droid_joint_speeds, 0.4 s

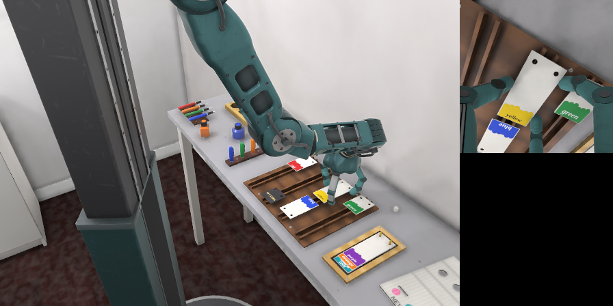R joints -22 18 61 40 -87 77, 406 208 22, 0 0 -100, 49 -87 -1, 70, tips 0 -44 153, 37 22 153, -38 22 153. Torso joints 821. Base. Camera 151 -603 752, -5 81 -58, 100 2 -5

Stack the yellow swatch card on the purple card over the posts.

[0.33, -0.43, 0.79, -0.03, -0.15, -0.31, 0.54, 0.000, 0.003, 0.000, 0.000, 0.000, 0.000, 0.000, 0.000, 0.000, 0.000, 0.000, 0.000, 0.000]
